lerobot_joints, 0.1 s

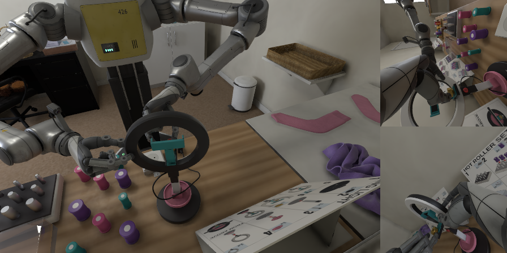R joints 53 56 -61 92 -120 -5 -79, 696 -61 1064, 13 99 -8, 99 -13 0, 8, tips 17 37 132, 17 75 134, 7 48 68, -11 47 60. L joints 76 57 -97 115 -13 -26 33, 660 33 1030, 86 -10 -51, 11 99 -2, 25, tips 14 -22 134, 16 -79 136, 7 -47 80, -11 -44 71. Torso joints 748. Base. Camera 1039 -23 1405, -70 26 -66, 37 93 -3
{"right_j1.pos": 53.1, "right_j2.pos": 56.2, "right_j3.pos": -61.4, "right_j4.pos": 91.8, "right_j5.pos": -119.7, "right_j6.pos": -4.7, "right_j7.pos": -78.8, "right_grip.pos": 8, "right_thumb_x.pos": 16.6, "right_thumb_y.pos": 37.3, "right_thumb_z.pos": 131.9, "right_index_x.pos": 17.4, "right_index_y.pos": 75.1, "right_index_z.pos": 134.2, "right_middle_x.pos": 7.3, "right_middle_y.pos": 48.3, "right_middle_z.pos": 68.2, "right_ring_x.pos": -10.8, "right_ring_y.pos": 47.2, "right_ring_z.pos": 59.9, "left_j1.pos": 76.1, "left_j2.pos": 56.7, "left_j3.pos": -96.9, "left_j4.pos": 115.3, "left_j5.pos": -13.0, "left_j6.pos": -26.4, "left_j7.pos": 32.8, "left_grip.pos": 24, "left_thumb_x.pos": 13.8, "left_thumb_y.pos": -21.8, "left_thumb_z.pos": 134.0, "left_index_x.pos": 16.4, "left_index_y.pos": -78.6, "left_index_z.pos": 135.6, "left_middle_x.pos": 6.7, "left_middle_y.pos": -46.9, "left_middle_z.pos": 80.2, "left_ring_x.pos": -10.8, "left_ring_y.pos": -43.8, "left_ring_z.pos": 71.0, "t1.pos": 747.9, "forward.pos": 0.0, "left.pos": 0.0, "turn_left.pos": 0.0}

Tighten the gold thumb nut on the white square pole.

{"right_j1.pos": 53.2, "right_j2.pos": 56.2, "right_j3.pos": -61.6, "right_j4.pos": 91.8, "right_j5.pos": -119.8, "right_j6.pos": -4.7, "right_j7.pos": -78.7, "right_grip.pos": 26, "right_thumb_x.pos": 13.6, "right_thumb_y.pos": 18.3, "right_thumb_z.pos": 132.9, "right_index_x.pos": 17.4, "right_index_y.pos": 89.1, "right_index_z.pos": 135.2, "right_middle_x.pos": 7.3, "right_middle_y.pos": 47.3, "right_middle_z.pos": 74.2, "right_ring_x.pos": -10.8, "right_ring_y.pos": 44.1, "right_ring_z.pos": 65.9, "left_j1.pos": 76.1, "left_j2.pos": 56.7, "left_j3.pos": -96.9, "left_j4.pos": 115.3, "left_j5.pos": -13.0, "left_j6.pos": -26.4, "left_j7.pos": 32.8, "left_grip.pos": 23, "left_thumb_x.pos": 13.9, "left_thumb_y.pos": -22.9, "left_thumb_z.pos": 133.9, "left_index_x.pos": 16.6, "left_index_y.pos": -78.7, "left_index_z.pos": 135.5, "left_middle_x.pos": 6.7, "left_middle_y.pos": -46.9, "left_middle_z.pos": 80.6, "left_ring_x.pos": -10.8, "left_ring_y.pos": -43.5, "left_ring_z.pos": 70.4, "t1.pos": 747.9, "forward.pos": -0.1, "left.pos": 0.0, "turn_left.pos": 0.0}
